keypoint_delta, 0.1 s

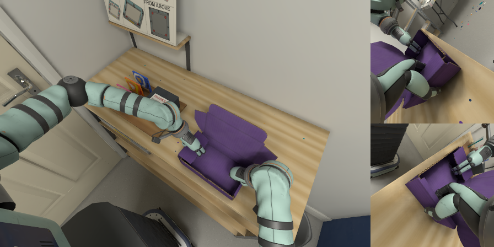R 160 624 156, 34 94 0, -76 27 59, 7, tips 13 30 103, 17 50 104, 3 50 103. L -5 626 275, 4 99 12, -83 -3 55, 24, tips 11 -23 103, 18 -61 103, 3 -59 103. Base. Camera 646, -5 84 54, 100 6 0

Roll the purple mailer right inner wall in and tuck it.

R499505503497502501507499493t504528485i500487495m500495498 L498509502515501490490499506t506469487i499516497m500500500
